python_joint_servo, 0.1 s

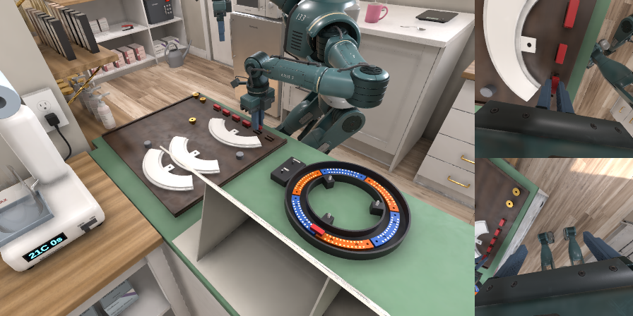R joints 120 18 -92 90 -62 97 -107, 416 -28 233, 0 0 -100, 0 -100 0, 110. L joints 83 91 -82 130 91 -90 -11, 309 362 43, 0 -2 -100, -77 -64 1, 12. Torso joints 302. Base. Camera 380 1133 559, 1 -76 -65, -100 4 -5
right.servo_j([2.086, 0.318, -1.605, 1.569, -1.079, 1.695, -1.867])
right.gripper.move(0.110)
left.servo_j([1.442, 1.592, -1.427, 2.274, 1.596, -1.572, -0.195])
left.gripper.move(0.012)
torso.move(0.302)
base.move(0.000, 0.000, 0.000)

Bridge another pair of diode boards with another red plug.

left.servo_j([1.489, 1.638, -1.362, 2.254, 1.661, -1.658, -0.317])
left.gripper.move(0.000)
